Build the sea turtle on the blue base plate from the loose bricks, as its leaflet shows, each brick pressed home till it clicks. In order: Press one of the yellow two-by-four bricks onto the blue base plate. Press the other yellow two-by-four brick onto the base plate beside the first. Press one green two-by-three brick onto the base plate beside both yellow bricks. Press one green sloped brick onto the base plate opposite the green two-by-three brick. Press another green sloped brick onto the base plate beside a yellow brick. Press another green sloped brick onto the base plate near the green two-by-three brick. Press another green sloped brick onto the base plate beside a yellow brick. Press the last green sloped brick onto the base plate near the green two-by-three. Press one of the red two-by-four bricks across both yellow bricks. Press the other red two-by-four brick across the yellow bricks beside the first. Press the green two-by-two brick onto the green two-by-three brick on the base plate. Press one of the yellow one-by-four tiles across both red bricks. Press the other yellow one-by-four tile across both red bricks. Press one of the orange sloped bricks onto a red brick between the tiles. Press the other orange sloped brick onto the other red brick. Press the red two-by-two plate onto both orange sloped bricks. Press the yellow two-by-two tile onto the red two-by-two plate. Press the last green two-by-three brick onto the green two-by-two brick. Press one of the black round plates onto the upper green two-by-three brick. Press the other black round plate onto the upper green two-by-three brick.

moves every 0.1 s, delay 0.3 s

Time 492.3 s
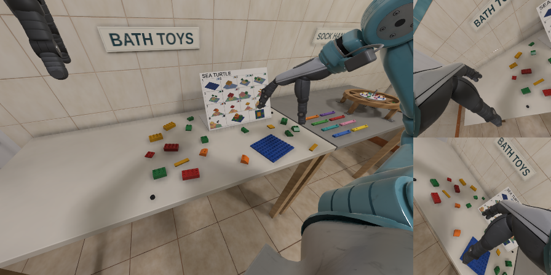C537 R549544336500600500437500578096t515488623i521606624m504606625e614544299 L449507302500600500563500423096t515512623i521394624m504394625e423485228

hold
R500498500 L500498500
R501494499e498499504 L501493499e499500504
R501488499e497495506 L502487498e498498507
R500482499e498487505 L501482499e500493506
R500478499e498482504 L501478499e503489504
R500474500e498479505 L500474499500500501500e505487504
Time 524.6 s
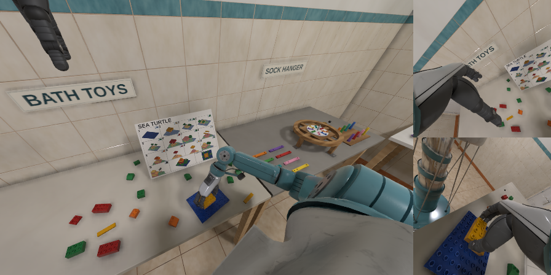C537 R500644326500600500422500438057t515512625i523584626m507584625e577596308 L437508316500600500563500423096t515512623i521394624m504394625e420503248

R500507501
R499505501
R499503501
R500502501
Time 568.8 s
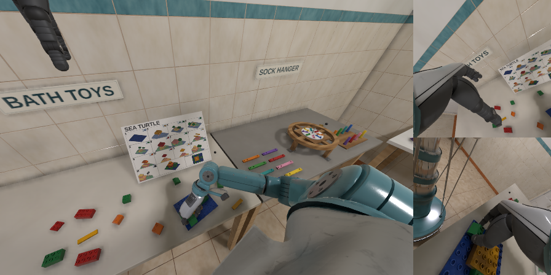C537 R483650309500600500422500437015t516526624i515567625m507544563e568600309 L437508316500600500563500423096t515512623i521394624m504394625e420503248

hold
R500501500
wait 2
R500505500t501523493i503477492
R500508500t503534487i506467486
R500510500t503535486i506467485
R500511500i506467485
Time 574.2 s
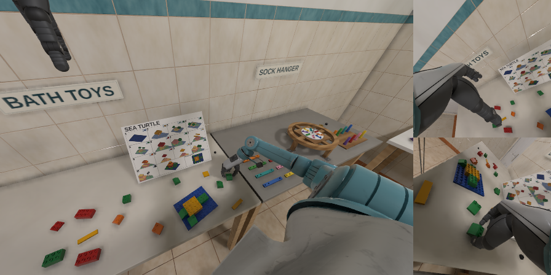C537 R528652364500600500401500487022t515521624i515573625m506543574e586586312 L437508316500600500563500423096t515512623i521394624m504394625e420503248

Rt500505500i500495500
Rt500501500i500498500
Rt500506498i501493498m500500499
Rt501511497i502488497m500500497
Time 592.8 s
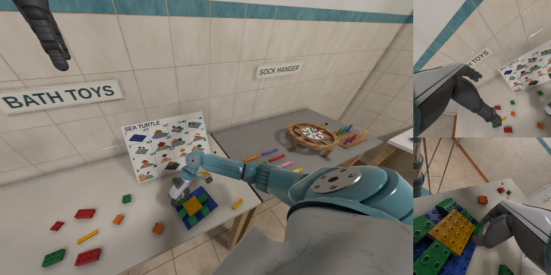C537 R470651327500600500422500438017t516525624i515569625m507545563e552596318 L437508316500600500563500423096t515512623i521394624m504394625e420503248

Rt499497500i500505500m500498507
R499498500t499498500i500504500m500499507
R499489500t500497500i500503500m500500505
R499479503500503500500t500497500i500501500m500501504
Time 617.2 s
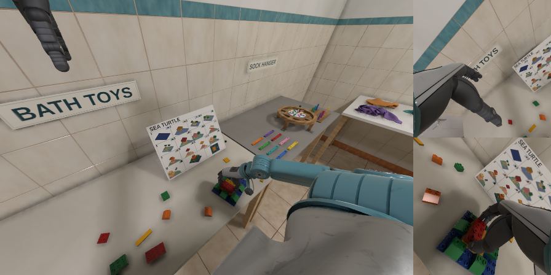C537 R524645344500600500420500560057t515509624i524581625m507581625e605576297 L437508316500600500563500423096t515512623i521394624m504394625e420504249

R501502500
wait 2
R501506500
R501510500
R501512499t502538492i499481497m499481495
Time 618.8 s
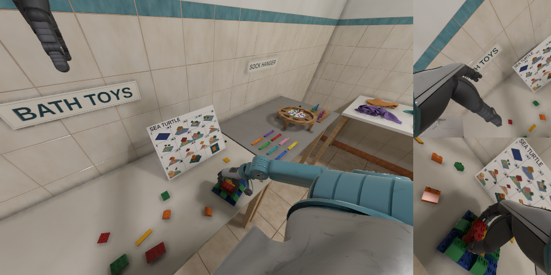C537 R524646345500600501420499560058t515508624i524581625m506581624e604577297 L437508316500600500563500423096t515512623i521394624m504394625e420504249

Rt500498500i500502500m500502500
R500500500t500495500i500507500m500508500
Rt500498500
Rt500500501i500504500m500504501
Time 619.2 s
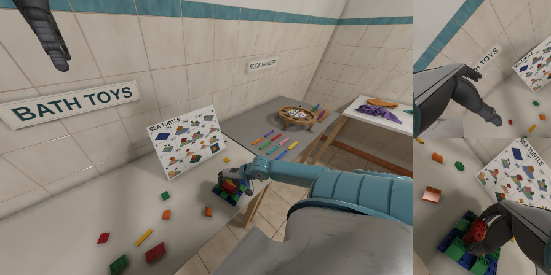C537 R524647344500600500420500560063t515505624i524583625m506583624e604577296 L437508316500600500563500423096t515512623i521394624m504394625e420503249

R499498500t500500501i500503500m500503501
R498489499t500499500i500504500m500503500
R494481496500498500500m500503500
R480481482500490500500
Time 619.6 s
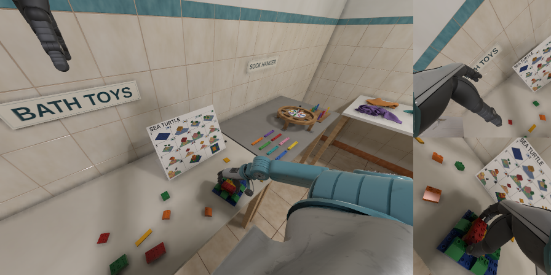C537 R524647344500600500420500560072t515502624i524589625m506590625e604577296 L437508316500600500563500423096t515512623i521394624m504394625e420503249

R464485468500482500500
R455489462500477500500
R454493461500476500500
R454496460499476500500
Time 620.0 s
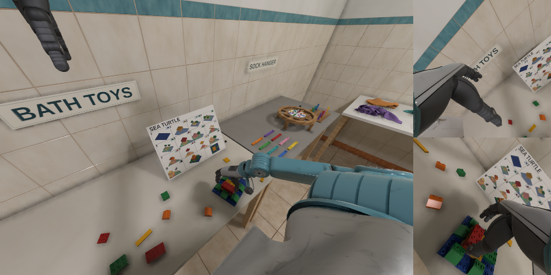C537 R520640341500600500417499555077t515501624i524593625m506593625e605574299 L437508316500600500563500423096t515512623i521394624m504394625e420503249

R453497459499477500500
R452497460499477500500
R453498460500477500500
R453499460500477500500
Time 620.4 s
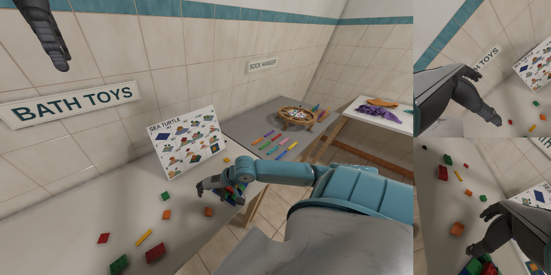C537 R501637324500600500403500524077t515501624i524593625m506593625e595582306 L437508316500600500563500423096t515512623i521394624m504394625e420503248

R453500460499477501500e446528501
R453502460499477501500
R455503460499477500500
R459505465500478500500
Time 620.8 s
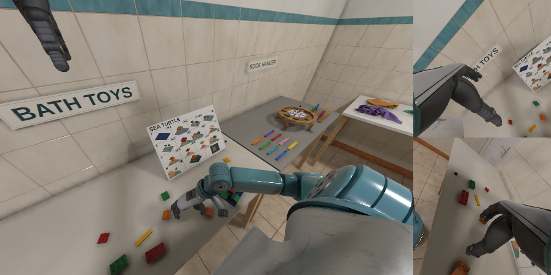C537 R480636306501600501401501489077t515501624i524593625m506593625e575596310 L437508316500600500563500423096t515512623i521394624m504394625e420503248

R466507470500481500500
R477508480500489500500
R488508489499496500500
R496505496
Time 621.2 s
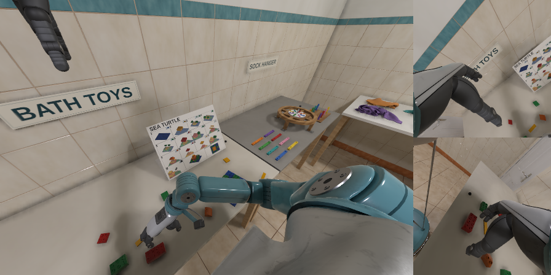C537 R461637290501600500410501456077t515501624i524593625m506593625e550604309 L437508316500600500563500423096t515512623i521394624m504394625e420503249

R499501499500500501500
hold
hold
hold
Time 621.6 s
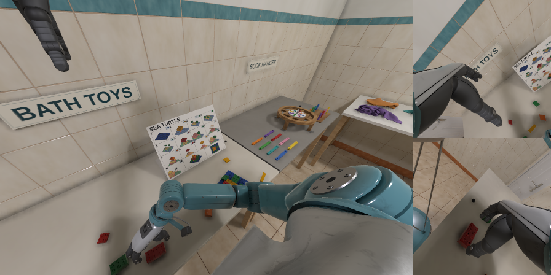C537 R454640284501600500416501446077t515501624i524593625m506593625e542605308 L437508316500600500563500423096t515512623i521394624m504394625e420503248

R499508500500501500500
R498516500500503500500
R498521500
R499522500500502501500
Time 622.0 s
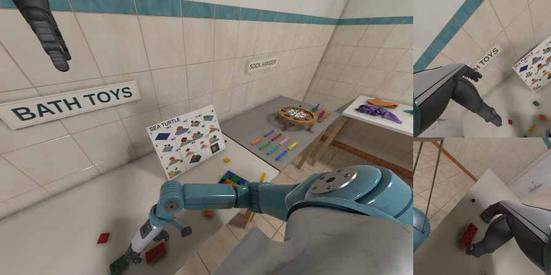C537 R454641284500600500415500447077t515501624i524593625m506593625e542605308 L437508316500600500563500423096t515512623i521394624m504394625e420503248

R500518500
R500512500t500503500i500497500m500497500
R500507500t500504500i500498500m500498500
Rt501514501i499494501m500493500
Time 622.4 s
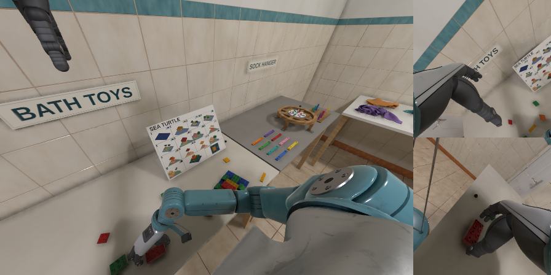C537 R453650283500600500414500449077t515501624i524593625m506593625e543607305 L437508316500600500563500423096t515512623i521394624m504394625e420503248

R500501500t500501500i500499500m500499500
Rt500509500i500495500m500495500
Rt500499500i500501500m500498500
Rt500503500i500496500m500495500
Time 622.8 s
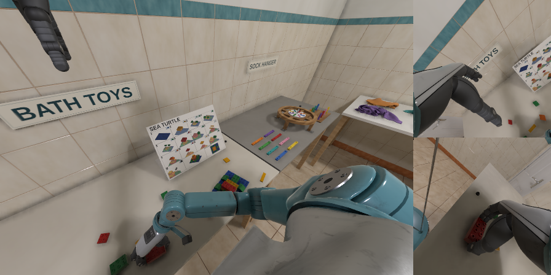C537 R453652284500600500414500450064t516509625i524589626m506588625e544607304 L437508316500600500563500423096t515512623i521394624m504394625e420503248

Rt500505500i500497500
Rt501521497i499490499m500491498
Rt502534493i499485499m500485497
Rt502536491i499483498m500483496
Rt503537490i499480498m500480496
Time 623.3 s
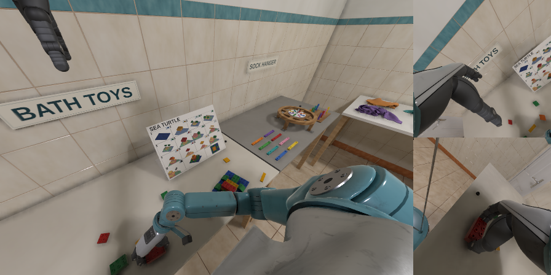C537 R453652283500600500414500450060t515510625i524586626m506585625e544607304 L437508316500600500563500423096t515512623i521394624m504394625e420503248

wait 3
R500487500
R502473502500501500500
R508457508500503500500
R516446514500506500500
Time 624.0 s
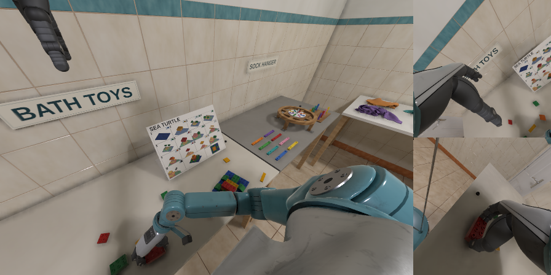C537 R453650283500600500414500449057t516513624i524585625m507585625e543607305 L437508316500600500563500423096t515512623i521394624m504394625e420503248

R526446523499512500500
R535454530499516499500e531487515
R542463536500519499500e540484512
R545470539500520499500e549480510
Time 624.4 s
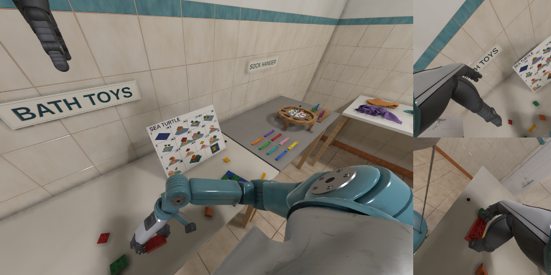C537 R458632288499600500410499456057t516513624i524585625m507585625e546604309 L437508316500600500563500423096t515512623i521394624m504394625e420503248

R548477541499521500500e555474507
R549482543500522500500e560469502
R550488544500522499500e561462496
R550492543500522499500e560456490
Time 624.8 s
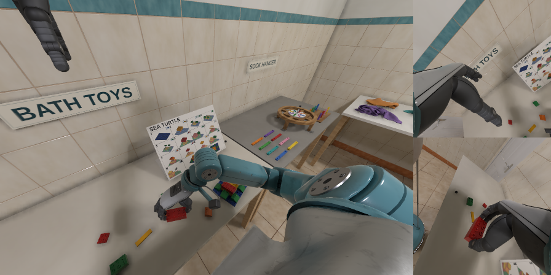C537 R476616304499600500401499483057t516513624i524585625m507585625e563597315 L437508316500600500563500422096t515512623i521394624m504394625e420504248

R548498541500521499500e553456486
R545502539500520500500e542468478
R544507540500520500500e531490468
R547514542501521499500
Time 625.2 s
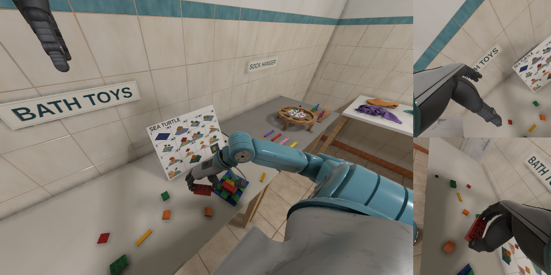C537 R498612322500600499401500516057t516513624i524585625m507585625e589581313 L437508316500600500563500422096t515512623i521394624m504394625e420504249

R547526541501521499500
R543537537500520499500
R533544527500515499500
R520548516501509499500
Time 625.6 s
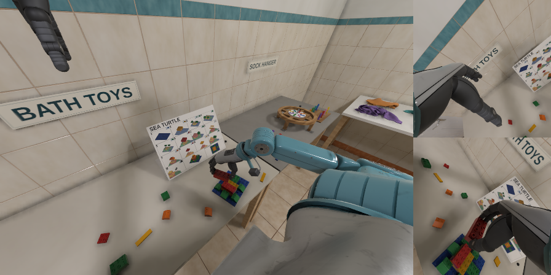C537 R517616340499600500411499545057t516513624i524585625m507585625e604574301 L437508316500600500563500423096t515512623i521394624m504394625e420504249

R510540508
R504526503
R501513500
hold
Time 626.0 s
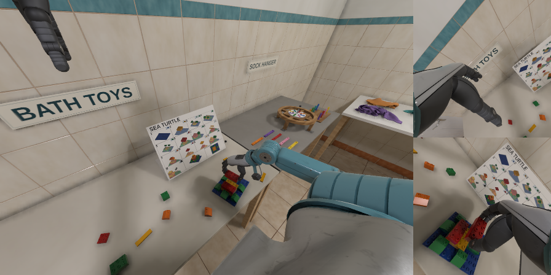C537 R530634350499600499421500561057t516513624i524585625m507585625e605581290 L437508316500600500563500423096t515512623i521394624m504394625e420504248

hold
hold
hold
hold
hold
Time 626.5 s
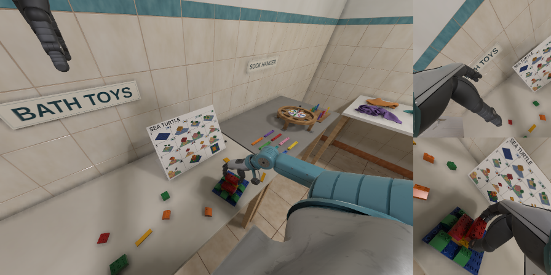C537 R530639350500600500421500561057t516513624i524585625m507585625e603583289 L437508316500600500563500423096t515512623i521394624m504394625e420504248

R501503500
R501507500
R501510499
R501511499
R500509500
R499507499
R499505499
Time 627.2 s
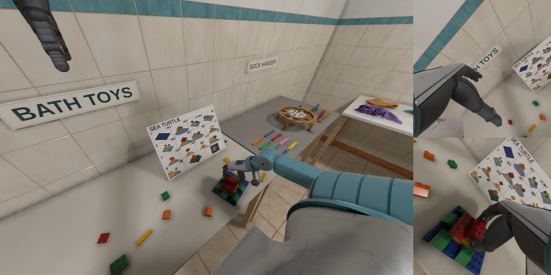C537 R531642350500600500421500561057t516513624i524585625m507585625e603584289 L437508316500600500563500423096t515512623i521394624m504394625e420504248

R500503499
R500501499
R500501499
hold
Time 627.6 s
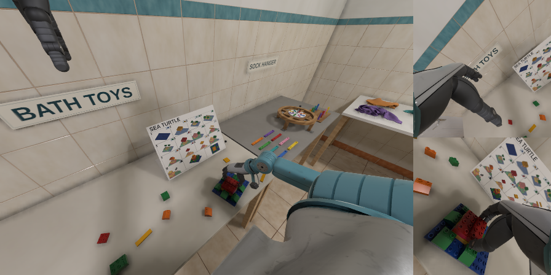C537 R530645350500600500421500561057t516513624i524585625m507585625e602585288 L437508316500600500563500423096t515512623i521394624m504394625e420504248

R501501500
R500501501
hold
R499501500
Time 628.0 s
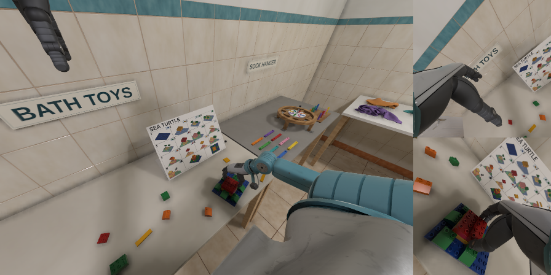C537 R530645350500600500421500561057t516513624i524585625m507585625e602586288 L437508316500600500563500423096t515512623i521394624m504394625e420504249

hold
hold
R500502499
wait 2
R500505500
R500509500
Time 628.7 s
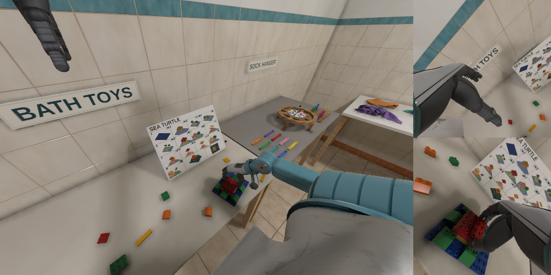C537 R530645350500600500421500561057t516513624i524585625m507585625e602586288 L437508316500600500563500423096t515512623i521394624m504394625e420504249

R500512499t504537490m499480496
R501515499
Rt503538491m499481496
hold
hold
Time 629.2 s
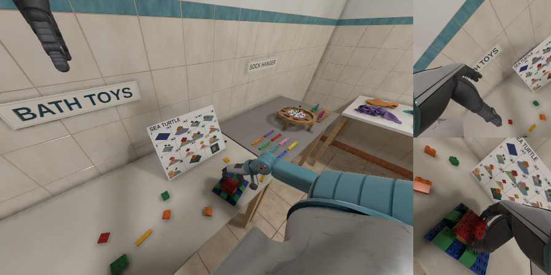C537 R530647351499600501421499561057t515512624i524584625m507584625e602586289 L437508316500600500563500423096t515512623i521394624m504394625e420504249

R502507499t502530495i499487499m500486498
R502502499t500510500i500495500m500495500
R501502499t500499500i500501500m500501500
R501502499t500499500i500501500
Rt500499500i500502500m500501500
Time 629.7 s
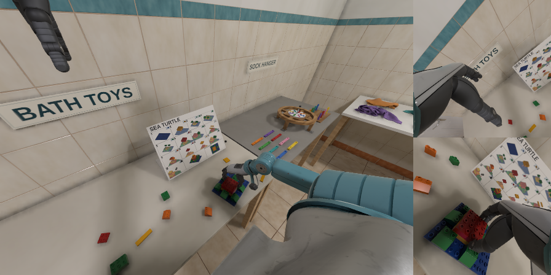C537 R530646350500600501421499561058t515511624i524584625m506584625e602586288 L437508316500600500563500423096t515512623i521394624m504394625e420504249

Rt500498500i500502500m500502500
Rt500494499i500505500m500505500
Rt500493500i500506500m500507500
Rt500496500i500503500
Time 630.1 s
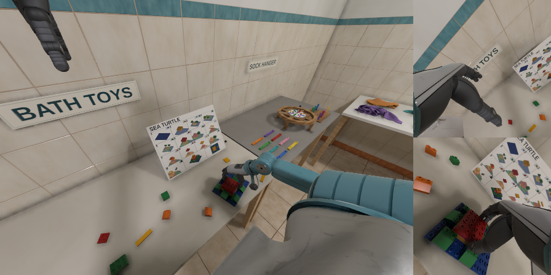C537 R530647350500600500421500561063t515509624i524586625m506586625e602586288 L437508316500600500563500423096t515512623i521394624m504394625e420504249

R500498500t500504500i500497500m500497500
R500488500t500512500i500490500m500488500
R498474500t500513500i500488500m500488500
R491457499t500505500i500490500m500489500
